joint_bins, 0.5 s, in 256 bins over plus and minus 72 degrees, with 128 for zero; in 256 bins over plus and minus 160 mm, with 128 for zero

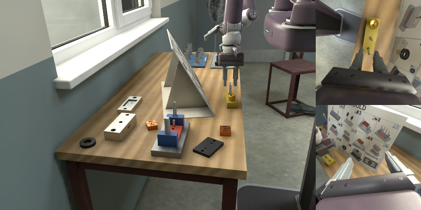R joints 50 35 44 117 -84 -65 144, 349 -224 200, 68 59 -44, 73 -62 30, 94. L joints -49 42 36 99 -23 11 -10, 266 -23 72, -2 14 -99, 99 14 0, 31. Torso joints 839. Base. Camera 261 1078 471, 26 -87 -41, -97 -26 -6

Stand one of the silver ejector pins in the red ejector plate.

128 128 128 128 128 128 128 255 128 128 128 128 128 128 128 0 128 128 128 128
